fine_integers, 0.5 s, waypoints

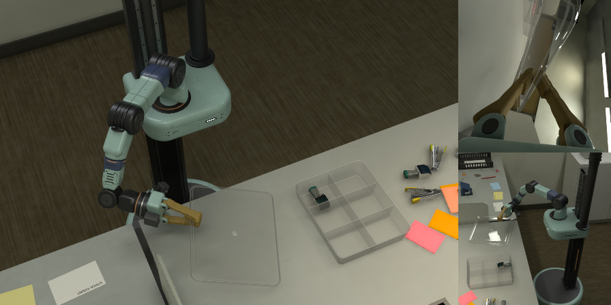R 440 -78 111, 62 77 -11, 7 8 99, 2. Camera 1326 -342 1463, -59 24 -77, 40 91 -3
44035,-7829,11077,6861,19376,17399,176

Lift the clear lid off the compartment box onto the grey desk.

44133,-7596,6806,6889,21255,15456,4176
